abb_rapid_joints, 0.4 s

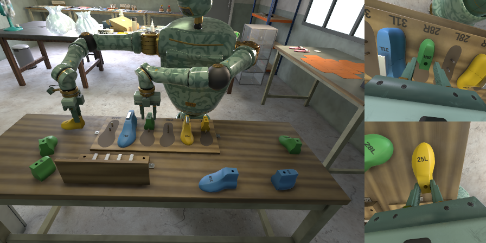R joints 107 78 -105 98 -119 93 -120, 476 -472 62, 0 0 -100, -93 -37 0, 25. L joints 101 -15 -96 83 120 -102 143, 391 -155 79, 0 0 -100, -24 97 0, 43. Torso joints 209. Base. Camera 1104 154 590, -80 -17 -57, -23 97 5
T_ROB_R: MoveAbsJ [106.7,77.9,-104.7,98.0,-119.1,93.0,-119.6], vmax, fine, tool0;
T_ROB_R: g_MoveTo 24.9;
T_ROB_L: MoveAbsJ [101.5,-15.1,-96.3,82.7,119.6,-101.6,143.3], vmax, fine, tool0;
T_ROB_L: g_MoveTo 42.9;
Set_torso [208.7];
Set_base [0.0,0.0,0.0];

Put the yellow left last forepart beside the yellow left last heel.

T_ROB_R: MoveAbsJ [115.1,76.5,-100.3,111.2,-122.5,108.3,-123.0], vmax, fine, tool0;
T_ROB_R: g_MoveTo 15.0;
T_ROB_L: MoveAbsJ [104.0,-7.3,-94.3,90.8,122.2,-103.8,138.3], vmax, fine, tool0;
T_ROB_L: g_MoveTo 48.9;
Set_base [-0.1,0.0,0.0];
